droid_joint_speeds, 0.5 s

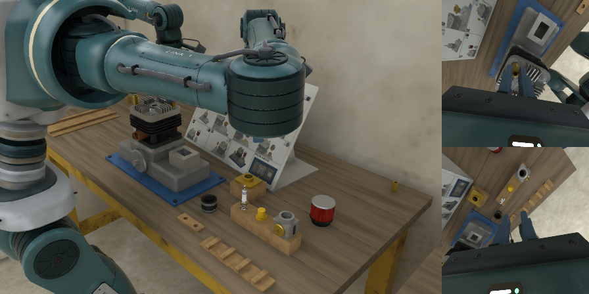R joints 93 84 -89 131 92 -92 84, 322 -331 263, 1 0 -100, -60 -80 0, 22. L joints 92 23 -96 109 -90 85 -169, 384 34 226, 0 0 -100, -97 -25 0, 13. Torso joints 438. Base. Camera -237 -821 619, 61 65 -46, 73 -69 0

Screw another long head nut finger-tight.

[0.00, 0.00, 0.00, 0.00, 0.00, 0.00, 0.00, 0.80, 0.00, 0.00, 0.00, 0.00, 0.00, 0.00, -0.01, 0.74, 0.000, 0.000, 0.000, 0.000]
